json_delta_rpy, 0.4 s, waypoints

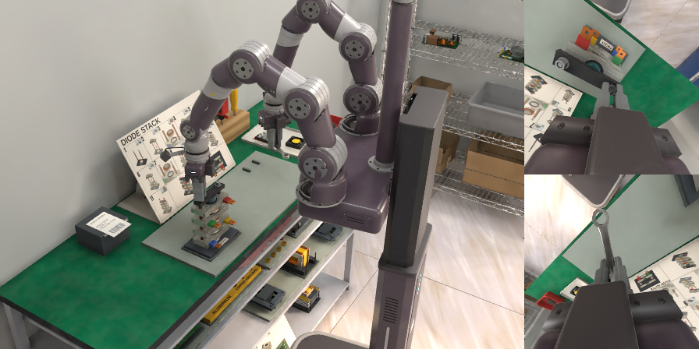R 330 -165 212, 0 0 -100, 65 76 0, 13. L 420 182 213, -1 0 -100, -20 98 0, 12. Base. Camera -353 1568 1324, 32 -77 -55, -92 -39 0

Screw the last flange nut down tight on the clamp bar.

{"right": {"position": {"x": 0.2, "y": 0.2, "z": 0.2}, "grip": 0.00}, "left": {"position": {"x": 0.5, "y": 0.9, "z": -0.7}, "rotation": {"roll": 0.0, "pitch": 0.1, "yaw": -0.5}, "grip": 0.24}, "base": {"forward": 0.0, "left": -0.1, "turn_left": 0.0}}
